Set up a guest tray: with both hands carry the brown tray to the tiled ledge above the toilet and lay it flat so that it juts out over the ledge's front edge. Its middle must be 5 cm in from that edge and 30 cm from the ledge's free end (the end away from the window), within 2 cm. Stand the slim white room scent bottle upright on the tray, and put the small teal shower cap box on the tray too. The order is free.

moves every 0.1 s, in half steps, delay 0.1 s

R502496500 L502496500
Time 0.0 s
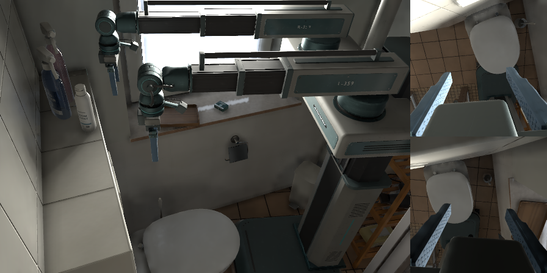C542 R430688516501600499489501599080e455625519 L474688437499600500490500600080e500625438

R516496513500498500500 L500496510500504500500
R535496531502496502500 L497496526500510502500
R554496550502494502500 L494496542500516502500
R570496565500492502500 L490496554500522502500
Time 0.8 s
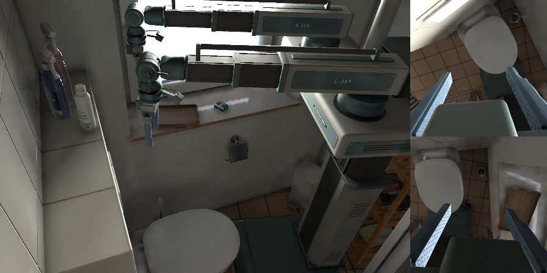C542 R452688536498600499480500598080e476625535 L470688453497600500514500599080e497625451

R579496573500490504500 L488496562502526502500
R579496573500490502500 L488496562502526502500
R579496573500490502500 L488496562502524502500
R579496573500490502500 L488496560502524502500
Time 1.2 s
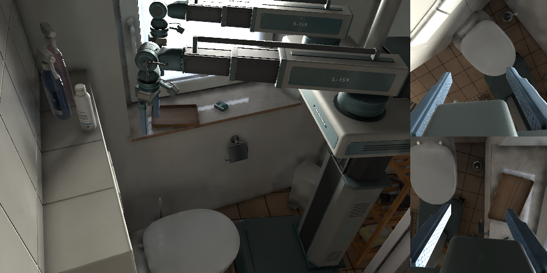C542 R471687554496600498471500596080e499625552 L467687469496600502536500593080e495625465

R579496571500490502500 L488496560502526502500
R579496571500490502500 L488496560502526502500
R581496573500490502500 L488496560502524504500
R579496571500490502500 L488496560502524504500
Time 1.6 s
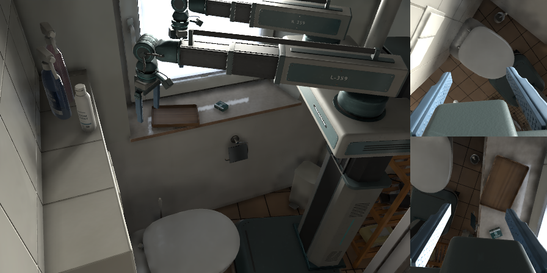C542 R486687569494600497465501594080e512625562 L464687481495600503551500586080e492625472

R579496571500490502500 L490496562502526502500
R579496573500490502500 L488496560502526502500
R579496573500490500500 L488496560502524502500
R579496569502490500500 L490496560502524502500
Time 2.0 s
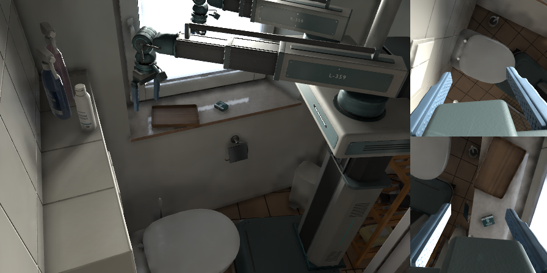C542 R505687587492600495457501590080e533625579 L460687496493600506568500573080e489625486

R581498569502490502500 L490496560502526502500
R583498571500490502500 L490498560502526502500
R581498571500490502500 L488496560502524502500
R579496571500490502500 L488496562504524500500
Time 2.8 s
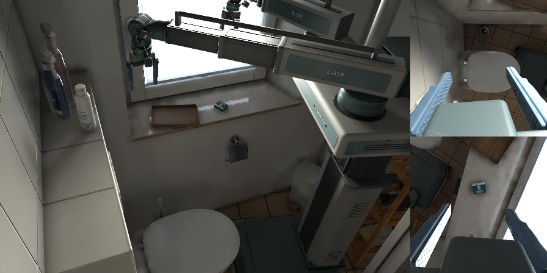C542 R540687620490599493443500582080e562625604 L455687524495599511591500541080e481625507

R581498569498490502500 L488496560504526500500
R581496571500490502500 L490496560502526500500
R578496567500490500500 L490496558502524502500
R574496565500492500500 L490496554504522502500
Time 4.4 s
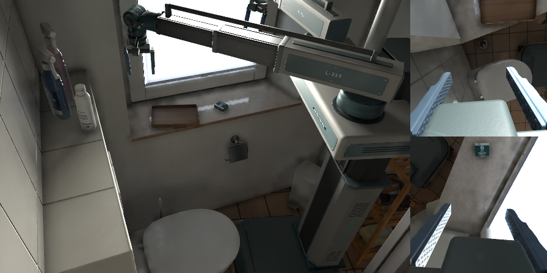C542 R568691646488599490434500575080e584629628 L450691546498599515599500511080e473629525

R502546498e498542502 L502546498e500542502
R502554498e498544500 L502554498e500544504
R502552498e498542500 L502552498e500542502
R502554498e498544502 L502554498e500544500
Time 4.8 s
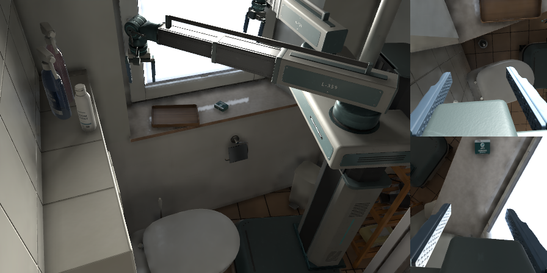C542 R568701646489599490434500575080e584639628 L450701546498599514599500511080e473639525

R502552498e500542502 L502552498e500542500
R502550498e500542502 L502550498e500542500
R502552498e500542502 L502552498e500542500
R502554498e500542502 L502552498e500542500
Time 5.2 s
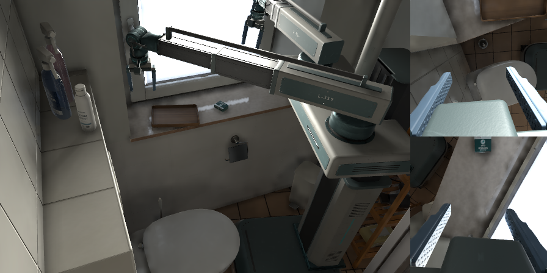C542 R568710646489599490434500575080e584646628 L450710546498599514599500511080e473646525

R502552498e500542502 L502552498e500542500
R502550498e500542502 L502550498e500542500
R502552498e500542502 L502552498e500542500
R502550498e500542502 L502550498e500542500
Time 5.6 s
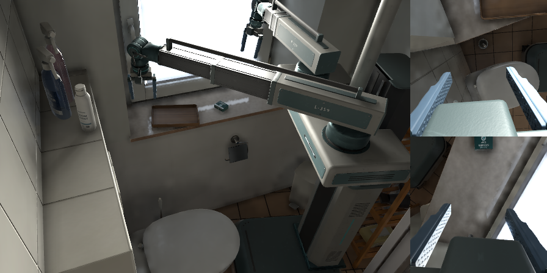C542 R568721646489599490434500575080e584659628 L450721546498599514599500511080e473659525

R502552498e500544502 L502552498e500544500
R502552498e498542500 L502552498e500542500
R502552498e498542500 L502552498e500542500
R502552498e500542500 L502552498e500542500
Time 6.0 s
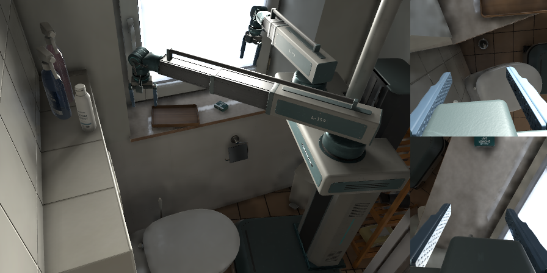C542 R568731646489599490434500575080e584669628 L450731546498599514599500511080e473669525

R502550498e500542502 L502550498e500542500
R502546498e500542502 L502546498e500542498
R502536498e502540504 L502536498e500540496
R502520498e500524504 L502520498e500524496
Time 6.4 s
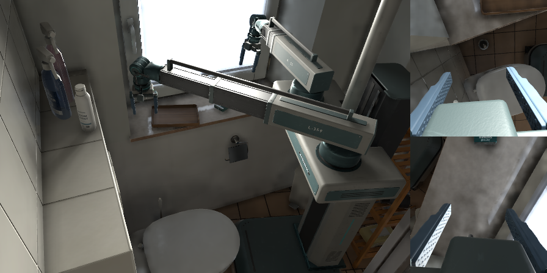C542 R568741646488599490434500575080e584679628 L450741546498599515599500511080e473679525

R502504498e500508502 L502504498e500508498
R502496498500498500500
hold
hold
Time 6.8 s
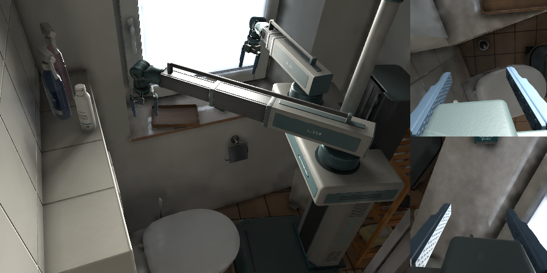C542 R568742646488599489433500574080e584680629 L450742546498599515599500511080e473680525

R488494488494500506500 L499494514510500500496
R475490475487498514500 L497488532520502503488
R463484467483496519500 L494484544526502503500
R457478462479496523500 L492478552532500503481
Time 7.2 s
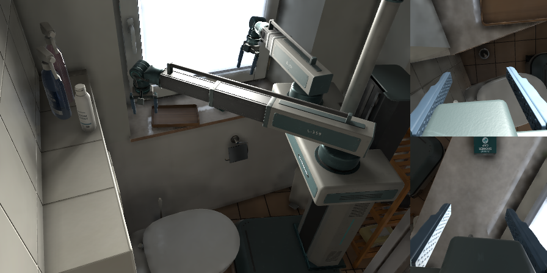C542 R563740641480596481432500573080e584680629 L449740553497596527599500510076e473680524

R452472458477496525500 L490470560536500505500
R452466458477496525500 L492466560536500505492
R452460456475496525500 L494460558534500503500
R452456456475496525500 L492456558536500503492
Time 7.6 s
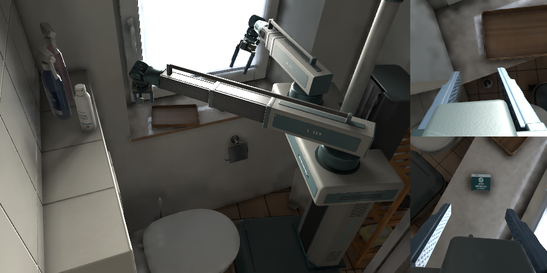C542 R552734632464586463429501571080e583680631 L447733566495586551599500510054e472680522

R454454458475496525500 L492452558536500503500
R454448458475496525500 L492448558536500503494
R455448460477496523500 L492446556534500505500
R459450462479496521500 L494446550532500505496
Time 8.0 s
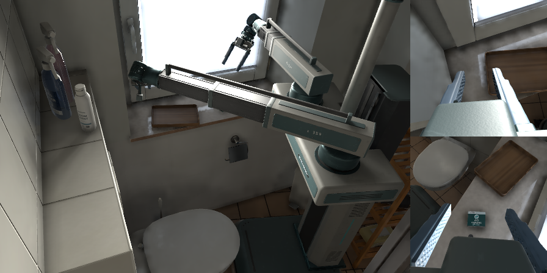C542 R543725625452572449427500569080e581680632 L445725578493571570599500510040e472680522

R469456469481496517500 L496454540526500503500
R479464477486496511500 L497464528518500503500
R488478488492498508500 L499478514510500500500
L502490502504500500500
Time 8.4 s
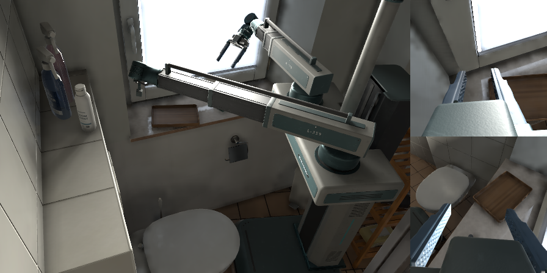C542 R536717619447559439425500566080e579680633 L444716586492558581599500510036e471680523

hold
L502496498
hold
hold
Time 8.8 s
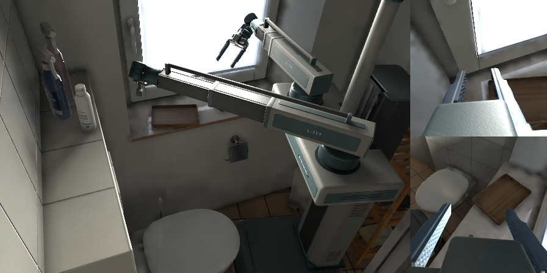C542 R536717619446559439425500566080e579680633 L444716586492558581599500510036e471680523

hold
R504496496 L504496496
hold
hold
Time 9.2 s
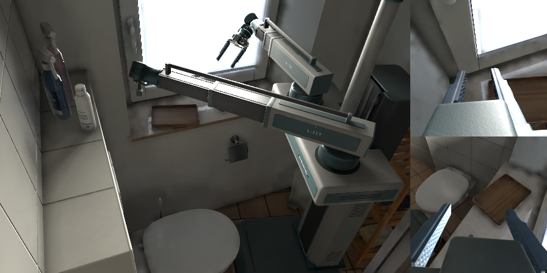C542 R536717619446559439425500566080e579680633 L444716586492558581599500510036e471680523

hold
R502500498 L502498498
R502506498e500510500 L502504498e498510500
R502516498e500520500 L502516498e498520502
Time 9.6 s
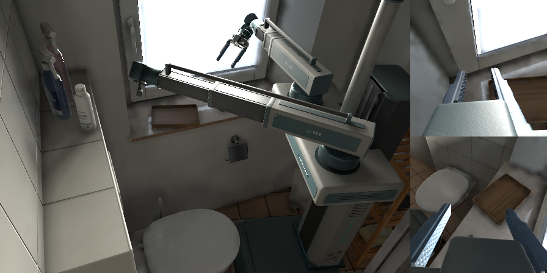C542 R536718619446559439425500566080e579680633 L444717586492558581599500510036e471680523

R502528498e500530500 L502528498e498530502
R502538498e500538500 L502536498e498538502
R502546498e498542498 L502544498e498542504
R502552498e496544496 L502552498e498544506
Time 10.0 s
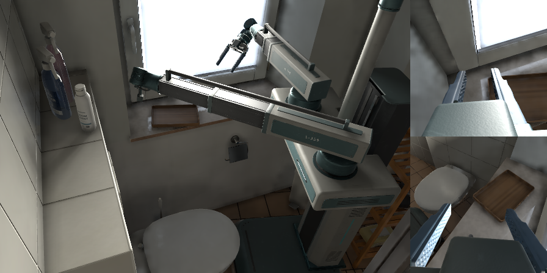C542 R536726619447559440425500566080e579689633 L444725586492558581599500510036e471689523

R502550498e498542498 L502550500e498542506
R502548498e498542498 L502548498e498542504
R502546500e500544500 L502544498e498544502
R502544498e500542500 L502544498e498542500
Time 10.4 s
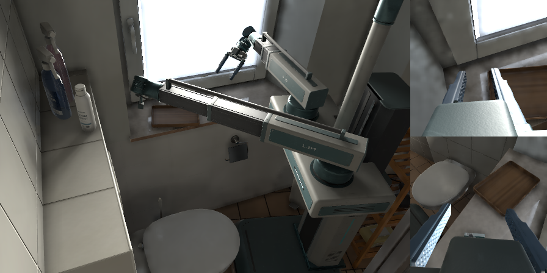C542 R536737619447560440425500566080e579699632 L444736586492559580599500510036e471699524

R502546498e500542498 L502546498e498542502
R502548498e500544498 L502546498e498544502
R502546498e500542500 L502544498e498542502
R502544498e500542500 L502544498e498542502
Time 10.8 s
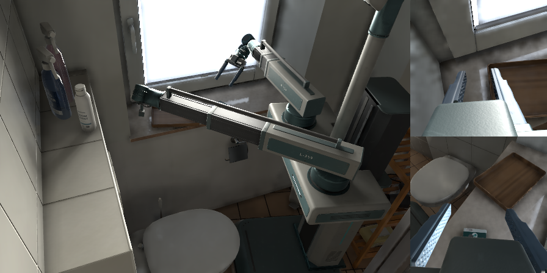C542 R536747619447560440425500566080e579709632 L444746586492559580599500510036e471709524

R502546498e500542500 L502546498e498542502
R502546498e500544500 L502544498e498544502
R502546498e500544500 L502544498e498544502
R502546500e500544500 L500546498e498544502
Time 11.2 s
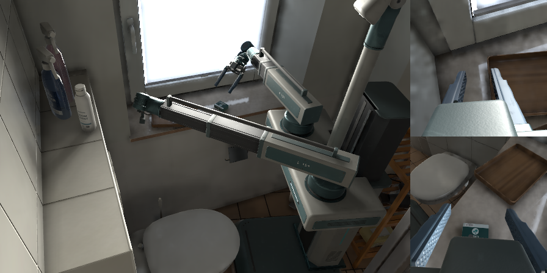C542 R536757618447560440425500566080e579719632 L444756586492559580599500510036e471719524

R502546500e500542500 L500546498e498542502
R500546498e500542500 L502544498e498542502
R500544498e500542500 L502542498e500542500
R502538498e502542502 L502538498e500542498
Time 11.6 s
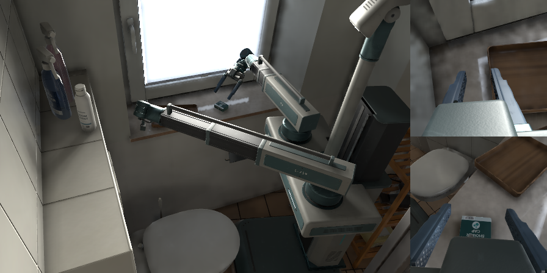C542 R536767619447560440425500566080e578729632 L444766586492559580599500510036e471729524

R502528498e504538504 L502528498e500538496
R502516498e502522502 L502516498e500522498
hold
hold
